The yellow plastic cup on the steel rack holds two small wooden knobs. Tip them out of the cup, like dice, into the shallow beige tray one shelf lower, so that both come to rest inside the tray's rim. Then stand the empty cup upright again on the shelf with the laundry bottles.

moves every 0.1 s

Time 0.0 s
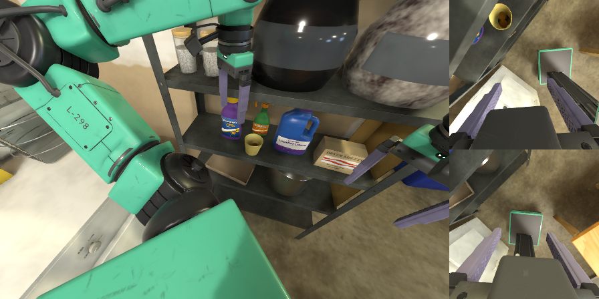C548 R571571280500600500547500412080e581523209 L506561336500600500548500412080e441518305

R500499498 L499499498
R499501498 L499501498
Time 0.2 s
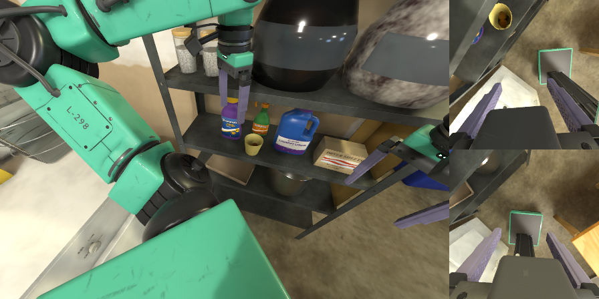C548 R571571280500600500548500412080e581523209 L506561336500600500548500412080e441518305

R499506499e500507501 L500506499e501507501
R500513499e500515501 L500513499e501514501
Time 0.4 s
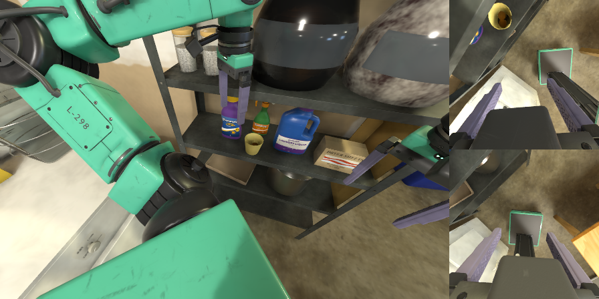C548 R571571280500600500547500412080e581522210 L506561336500600500548500412080e441517305

R500519499e500520500 L500519498e500519500
R500524498e501522500 L500523498e499521500
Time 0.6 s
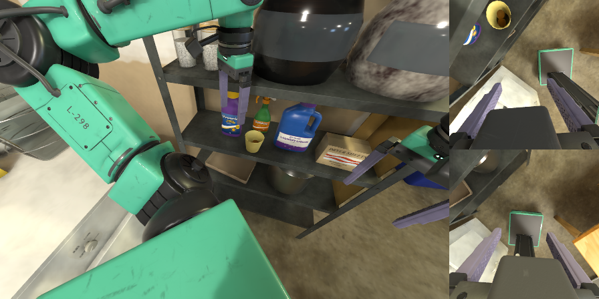C548 R571572280500600500548500412080e581522209 L507562336500600500548500412080e441517305

R499524498e501522500 L499523499e499522501
R499520498e500520500 L499520498e500521501
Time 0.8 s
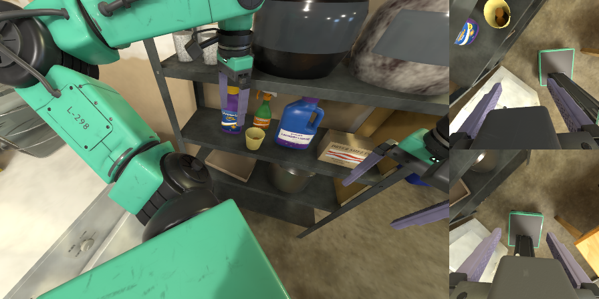C548 R571573280500600500548500412080e582523209 L506562336500600500548500412080e440518305

R499519498e500520500 L499519498e501520500
R500520498e500521500 L499520498e501520500
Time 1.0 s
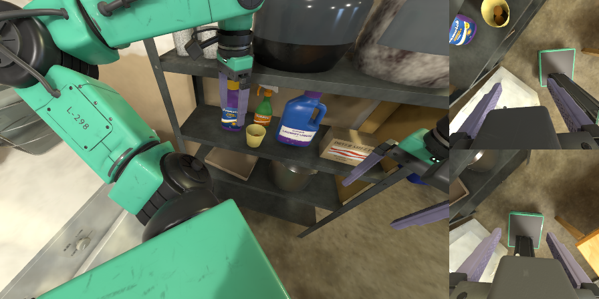C548 R571573280500600500548500412080e582522209 L506562336500600500548500412080e441518305

R500520499e500521501 L500520498e501521501
R500519499e500521501 L500519499e501521501
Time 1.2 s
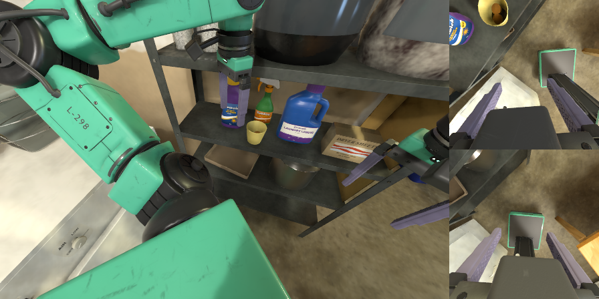C548 R571573280500600500548500412080e582523209 L506562336500600500548500412080e440518305

R499520499e500521500 L500520499e501521501
R499520498e500521500 L499520499e500520500
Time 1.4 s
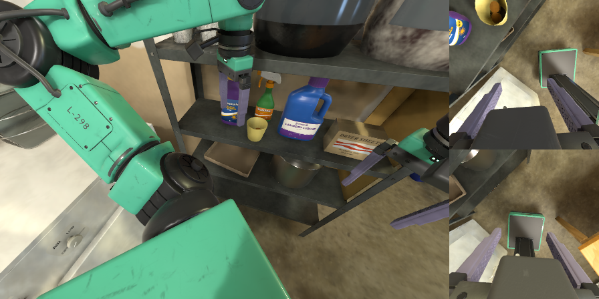C548 R571573280500600500548500412080e581522209 L506562336500600500548500412080e441518305

R500519498e500521500 L499519498e500520500
R500519498e500521500 L500518498e501520500
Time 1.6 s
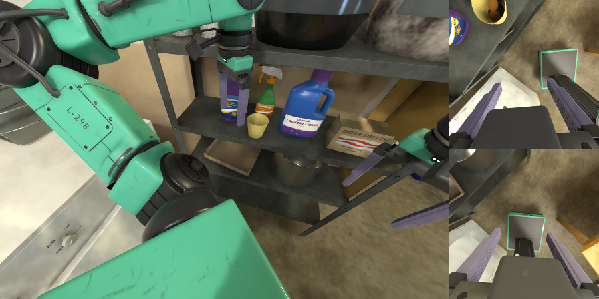C548 R571572280500600500548500412080e582523209 L506562336500600500548500412080e441518305

R499517499e499520501 L500516498e501520501
R499511499e498515501 L499511499e501516501
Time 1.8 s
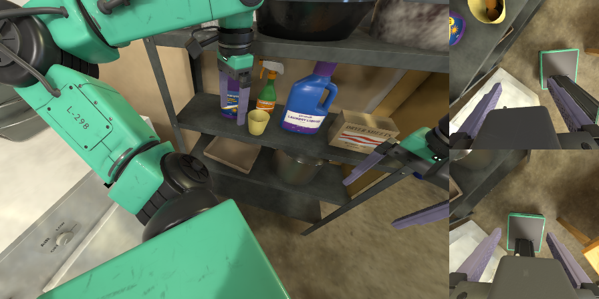C548 R571572280500600500547500412080e581523209 L506561336500600500548500412080e441518305

Re499507501 L499504499
hold
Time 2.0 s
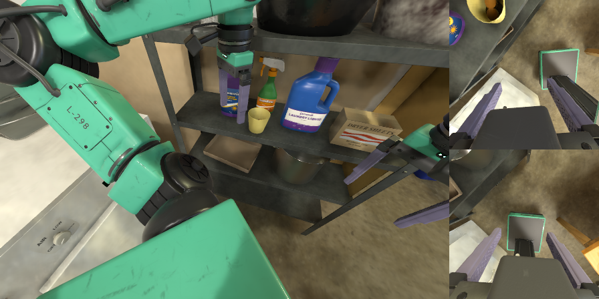C548 R571571280500600500547500412080e581523209 L506561336500600500548500412080e441518305

hold
hold
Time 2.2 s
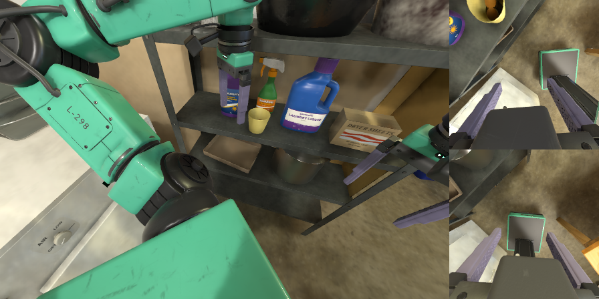C548 R571571280500600500548500412080e581523210 L506561336500600500548500412080e441518305

hold
R500500499 L506504504501501495500
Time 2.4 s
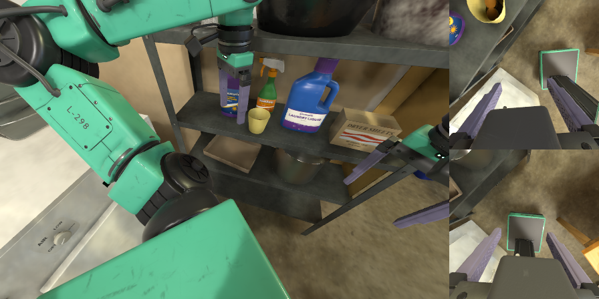C548 R571571280500600500548500412080e581523210 L507561336501600500547499412080e441518305

L512509510501503490500
L517513515502504486500
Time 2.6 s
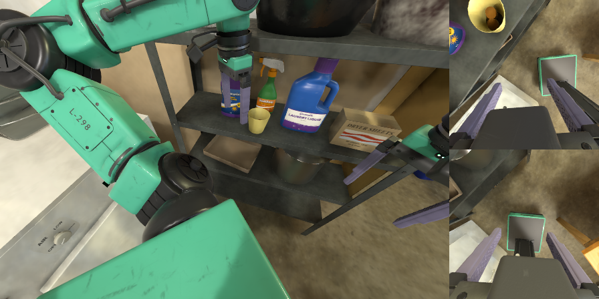C548 R571571280500600500548500412080e581523210 L510564339510600500545496411080e440521306

L521514519503503484460
L523514519504503482460
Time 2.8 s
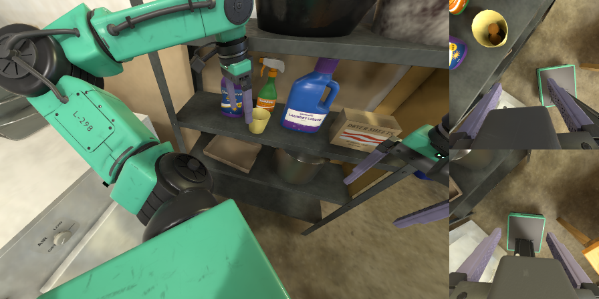C548 R571571280500600500548500412080e581523209 L515567344522597502542492410080e438524307

L523513518504503482460
L523511518505502482460
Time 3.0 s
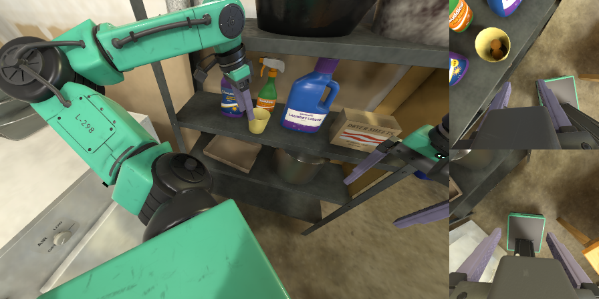C548 R571571280500600500548500412080e581523209 L520570348535594504539489408040e436528308

L522510519505501481489
L521508519506500481500
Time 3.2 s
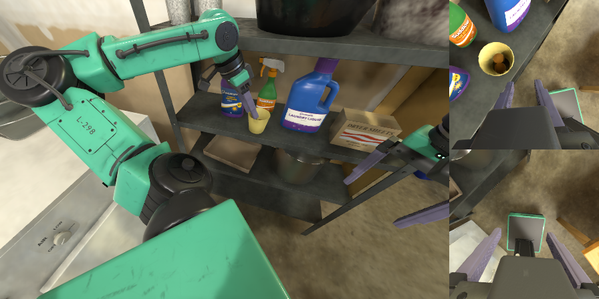C548 R571571280500600500548500412080e581523209 L525572352548588507536487408036e435530308

L520506519506500482500
L517504520506499482500
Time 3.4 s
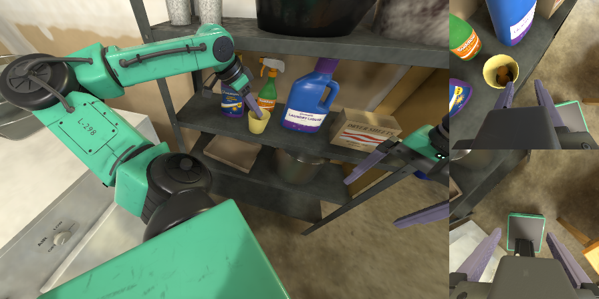C548 R571571280500600500548500412080e581523209 L529574357559580510534486407036e434532307

L514502522506498481500
L509500525507497482500
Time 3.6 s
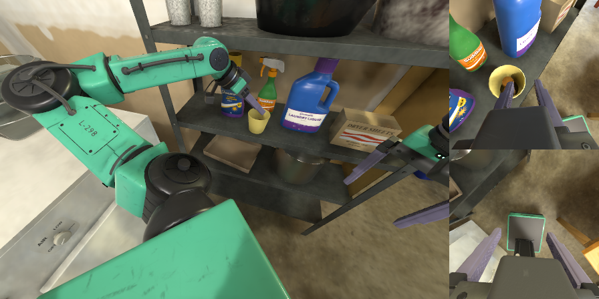C548 R571571280500600500548500412080e581523209 L532574362569571514534486407036e432535307

L504499528507496483500
L496501533506493485500
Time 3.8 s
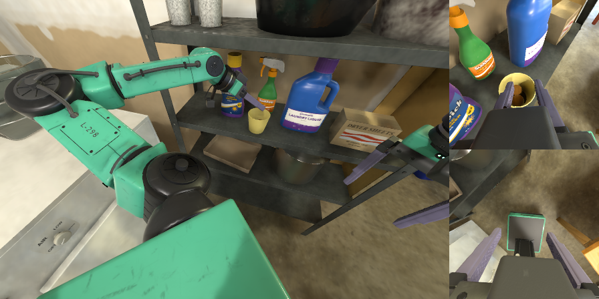C548 R571571280500600500548500412080e581523209 L532575369577561520535486407036e431537306

L490504534505491488500
L491510524503492496500
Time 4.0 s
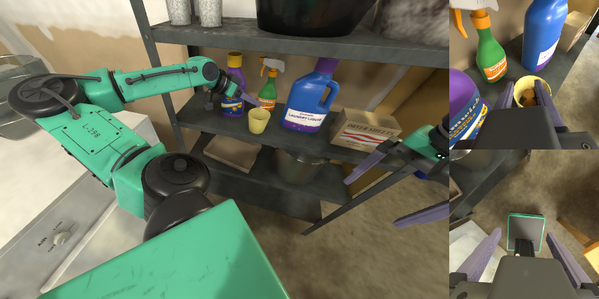C548 R571571280500600500548500412080e581523209 L530576376579555527540486409036e431539306

L496514512500495503500
L499510504
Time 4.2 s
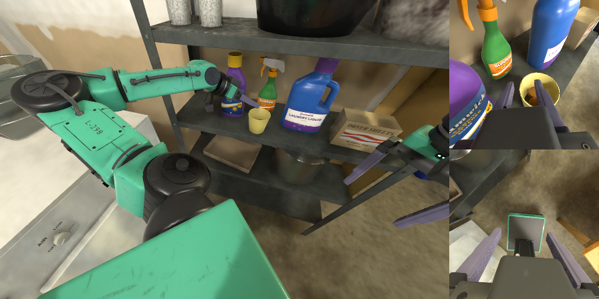C548 R571571280500600500548500412080e581523209 L530580378577557528543487411036e432538307

hold
hold
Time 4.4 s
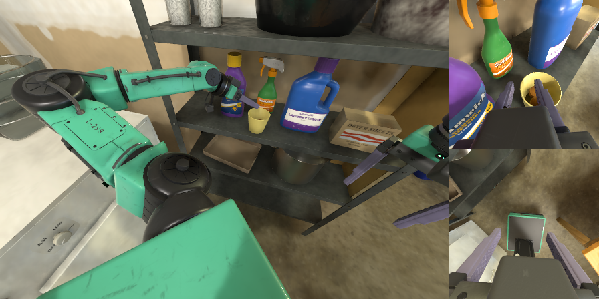C548 R571571280500600500548500412080e581523209 L530580378577558528543487411036e432537308

hold
hold
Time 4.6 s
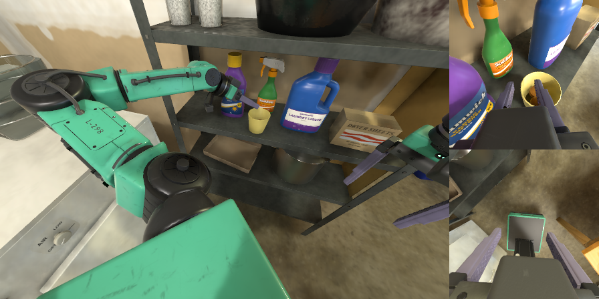C548 R571571280500600500548500412080e581523209 L530580378577558529543487411036e432537307

hold
L499498498
L499498497
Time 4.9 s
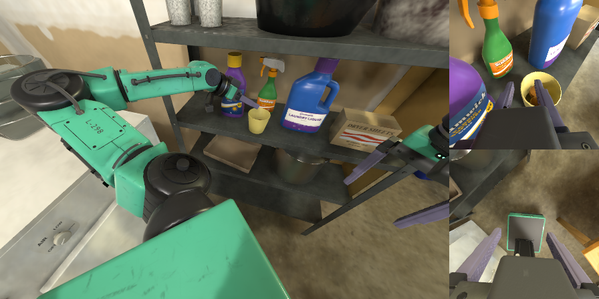C548 R571571280500600500548500412080e581523209 L530580378577558529543487411036e432537307

hold
hold
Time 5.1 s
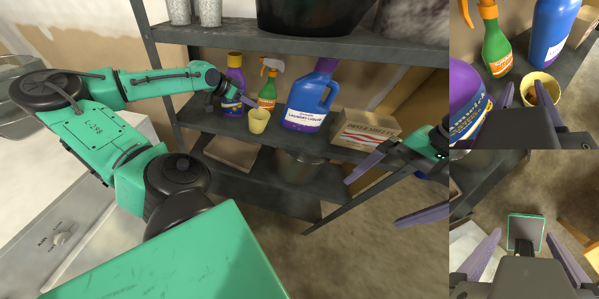C548 R571571280500600500548500412080e581523209 L529580378577558529543487411036e432537307

hold
L502504499498499503500
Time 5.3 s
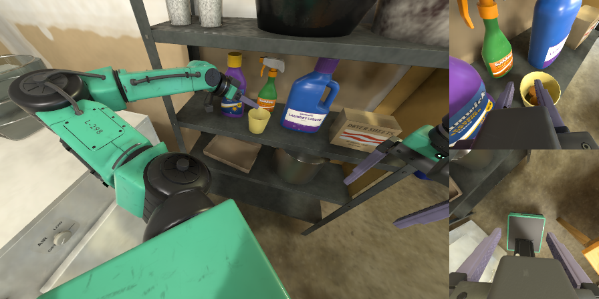C548 R571571280500600500548500412080e581523209 L530580378576558529544487411036e432537307

L503510500497498506500
L504515501496498508500
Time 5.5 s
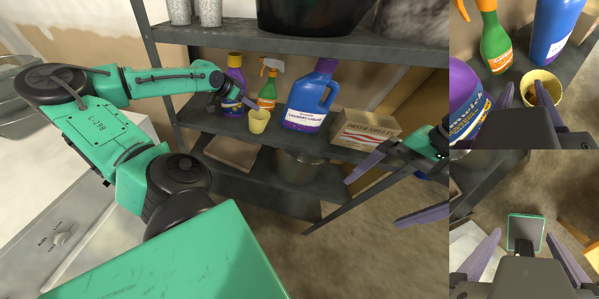C548 R571571280500600500548500412080e581523209 L530582378573562528545487412036e434536309

L505516502496498508500
L504513502497498506500
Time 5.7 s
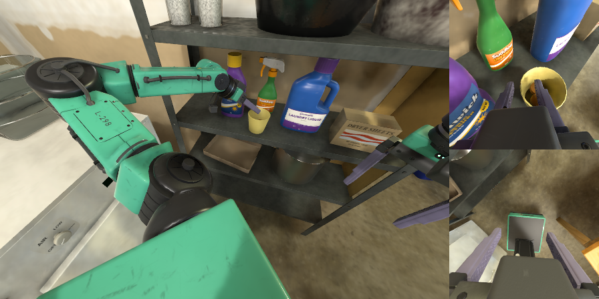C548 R571571280500600500548500412080e581523209 L532587379568568527547486413036e436534312

L502509501498499504500
hold
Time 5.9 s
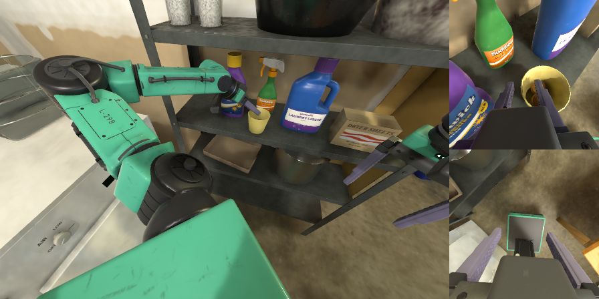C548 R571571280500600500548500412080e581523209 L532589379566570526548486414036e437534313

hold
hold
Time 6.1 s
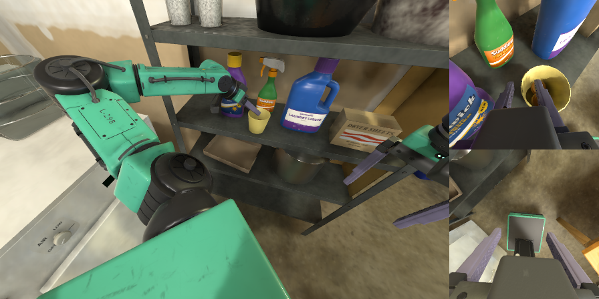C548 R571571280500600500548500412080e581523209 L532588379566570526548486414036e438534314

L500499498
L500499498500500500464
hold
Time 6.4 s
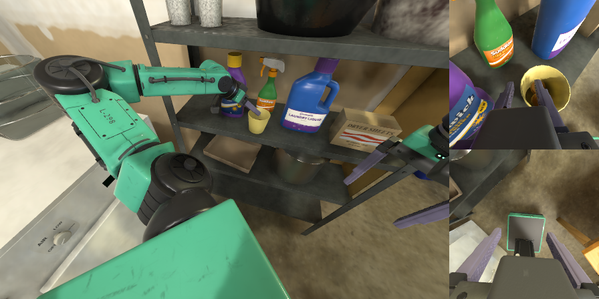C548 R571571280500600500548500412080e581523209 L532589379566570526548486414036e438534314

hold
hold
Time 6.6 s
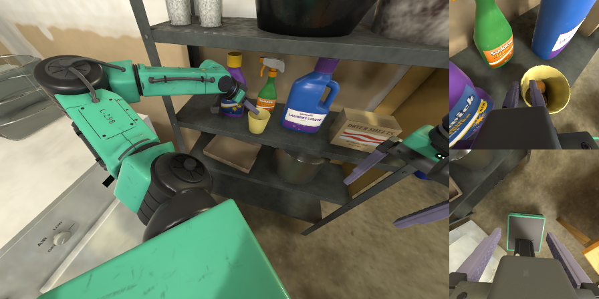C548 R571571280500600500548500412080e581523209 L532589379566570526548486414006e438534314

hold
hold
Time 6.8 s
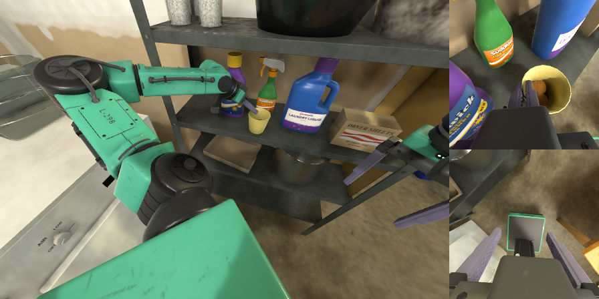C548 R571571280500600500548500412080e581523209 L532589379566570526548486414005e438534314

L500497499
L499493498501499499500
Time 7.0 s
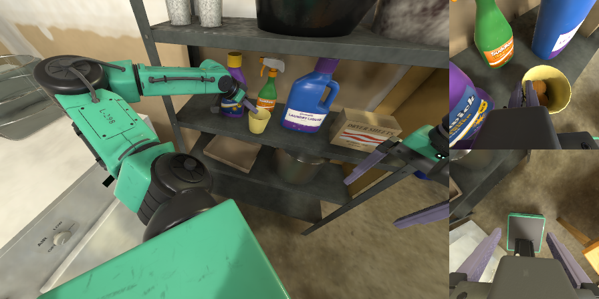C548 R571571280500600500548500412080e581523209 L532588379566570526549486414005e438534314

L499489497501498499500
L499487496501498499500e500493495
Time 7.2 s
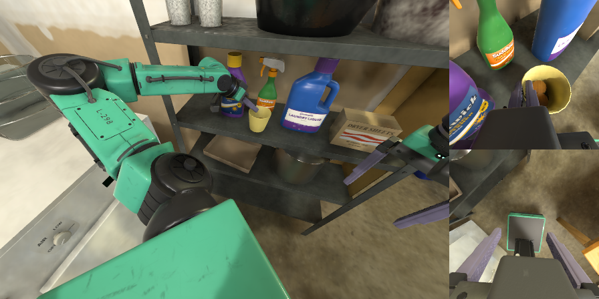C548 R571571280500600500548500412080e581523209 L532585379566569528550487414005e437533312

L499490496500498499500
hold
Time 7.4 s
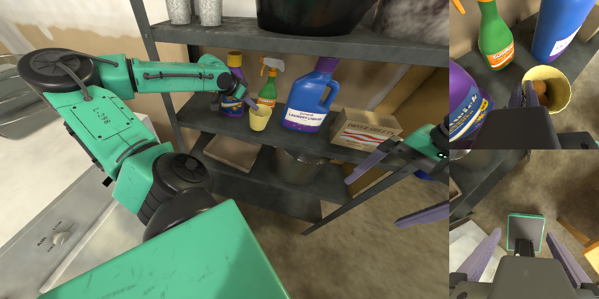C548 R571571280500600500548500412080e581523210 L532584378566569529551486415005e437531311

L499497499500500500500
hold
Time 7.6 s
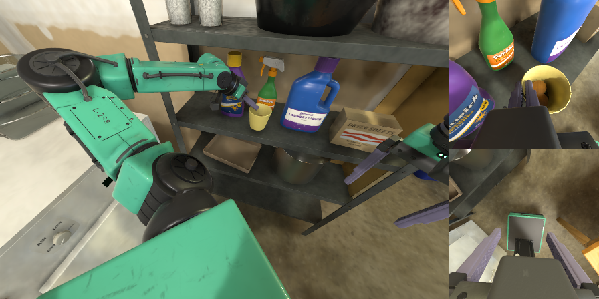C548 R571571280500600500548500412080e581523209 L532583378566569529551486415005e437531311

hold
L503496487499502500500
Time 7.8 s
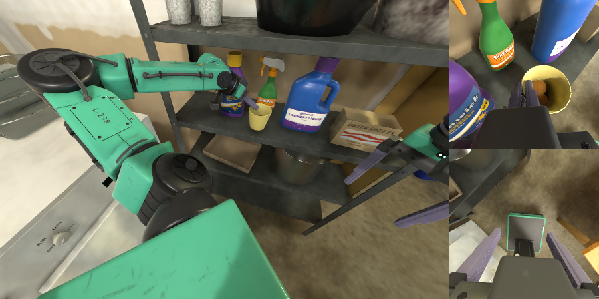C548 R571571280500600500548500412080e581523209 L532583378566569528551486415005e437531311

L508494474497503500500
L512495464495505501500
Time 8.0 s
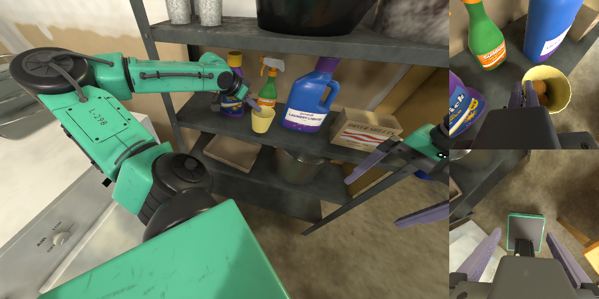C548 R571571280500600500548500412080e581523209 L534582371567570525549484414005e436531310

L516499457493507502500
L518506456492508503500
